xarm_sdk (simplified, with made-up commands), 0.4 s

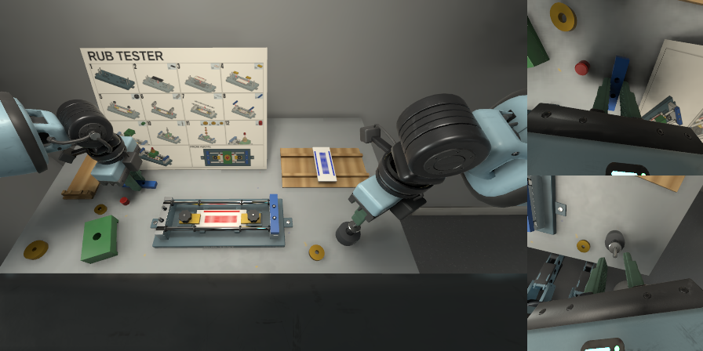R 344 -195 127, 1 -1 -100, 50 -87 1, 28. L 482 336 17, 0 1 -100, 100 -6 0, 17. Base. Head 0 56. Camera 169 0 514, 56 0 -83, 0 -100 0
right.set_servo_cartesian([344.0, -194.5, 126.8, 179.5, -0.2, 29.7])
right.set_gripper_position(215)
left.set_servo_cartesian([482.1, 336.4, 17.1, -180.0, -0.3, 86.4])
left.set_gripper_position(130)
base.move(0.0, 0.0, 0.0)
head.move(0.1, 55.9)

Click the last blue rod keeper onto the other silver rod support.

right.set_servo_cartesian([343.8, -194.7, 126.7, 179.5, -0.2, 29.7])
left.set_servo_cartesian([451.1, 308.7, 57.0, -180.1, -0.3, 61.8])
left.set_gripper_position(0)
base.move(0.0, 0.1, 0.0)
head.move(0.0, 55.9)
